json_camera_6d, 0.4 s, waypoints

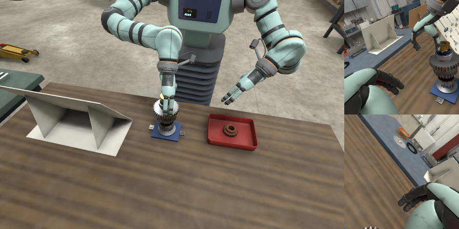R -8 -29 571, -1 65 76, -10 76 -65, 60, tips 18 1 104, 18 74 105, 3 74 105. L 201 -71 580, -34 40 85, 61 -60 52, 68, tips 13 1 105, 18 -80 106, 3 -80 105. Base. Camera 625, 1 -65 -76
{"right": {"position": [-0.008, -0.029, 0.571], "rotation": [0.995, 0.082, -0.054, -0.097, 0.757, -0.646], "gripper": 0.060, "thumb": [0.018, 0.001, 0.104], "index": [0.018, 0.074, 0.105], "middle": [0.003, 0.074, 0.105]}, "left": {"position": [0.201, -0.071, 0.580], "rotation": [-0.715, -0.698, 0.039, 0.610, -0.595, 0.524], "gripper": 0.068, "thumb": [0.013, 0.001, 0.105], "index": [0.018, -0.080, 0.106], "middle": [0.003, -0.080, 0.105]}, "base": [0.000, 0.000, 0.000]}

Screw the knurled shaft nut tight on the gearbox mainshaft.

{"right": {"position": [-0.040, -0.037, 0.578], "rotation": [0.999, -0.030, 0.044, 0.051, 0.757, -0.652], "gripper": 0.054, "thumb": [0.009, 0.007, 0.104], "index": [0.018, 0.074, 0.105], "middle": [0.003, 0.074, 0.105]}, "left": {"position": [0.200, -0.071, 0.580], "rotation": [-0.716, -0.697, 0.040, 0.610, -0.596, 0.522], "gripper": 0.069, "thumb": [0.013, 0.002, 0.105], "index": [0.018, -0.080, 0.106], "middle": [0.003, -0.080, 0.105]}, "base": [0.000, 0.000, 0.001]}
